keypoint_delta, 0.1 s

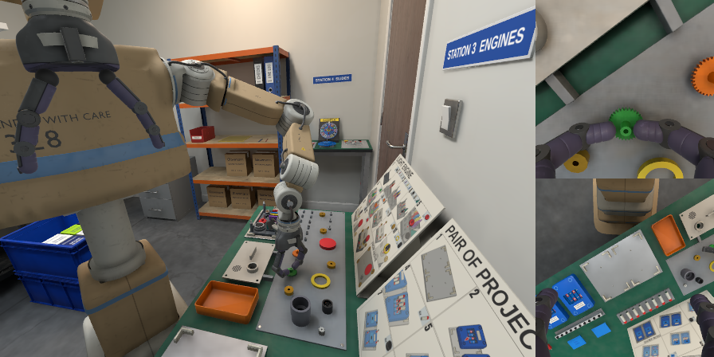R -227 59 319, 0 100 0, 75 0 66, 126, tips 0 -74 146, 0 74 147. L 33 492 561, 0 100 0, 75 0 66, 14, tips 0 16 130, 0 -15 130. Base. Camera 1287, -2 34 94, 100 7 0

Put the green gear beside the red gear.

R500500500500500500500500500 L500500500493500494507500506t500495500i500505500 B500500500
